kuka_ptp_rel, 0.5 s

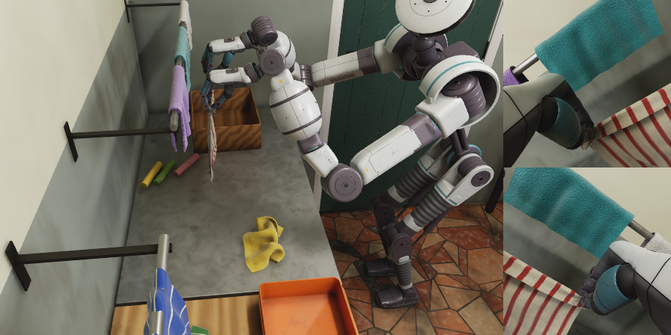R joints 88 21 -32 103 16 -90 35, 883 -102 1217, 45 0 -89, 89 -1 45, 0, tips 19 48 154, 30 61 154, 7 60 154. L joints 84 17 -23 103 13 -91 26, 886 130 1214, 43 0 -90, -90 -1 -43, 0, tips 21 -47 153, 26 -64 155, 6 -61 154. Torso joints 439. Base. Camera 867 1406 1913, -7 -79 -60, -100 9 -1

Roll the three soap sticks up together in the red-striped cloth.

R: PTP_REL {A1 0.14, A2 -0.07, A3 0.04, A4 0.02, A5 -0.05, A6 -0.04, A7 0.00}
L: PTP_REL {A1 0.15, A2 -0.02, A3 0.05, A4 -0.03, A5 0.06, A6 -0.12, A7 -0.05}
